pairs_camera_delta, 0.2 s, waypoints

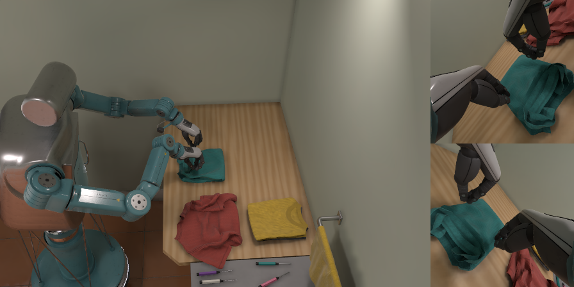R -87 97 1833, 8 70 71, 94 -30 18, 0, tips 15 41 124, 21 52 126, 4 52 125. L -97 7 1924, 8 70 71, -97 -9 21, 0, tips 15 -41 125, 21 -52 126, 4 -52 125. Base. Camera 2220, 2 -71 -71

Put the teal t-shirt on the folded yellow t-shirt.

R: position x=+7 y=+5 z=+14 rotation rx=+0.0 ry=+0.7 rz=+0.7 thumb thumb_x=+1 thumb_y=+11 thumb_z=-3 index index_x=-1 index_y=-7 index_z=-2 middle middle_x=+0 middle_y=-2 middle_z=-1 | L: position x=+7 y=+7 z=+11 rotation rx=+0.0 ry=-0.1 rz=-0.3 thumb thumb_x=+1 thumb_y=-5 thumb_z=-2 index index_x=+0 index_y=+5 index_z=-2 middle middle_x=+0 middle_y=+1 middle_z=-1 | base forward=+0 left=+0 turn_left=+0.0
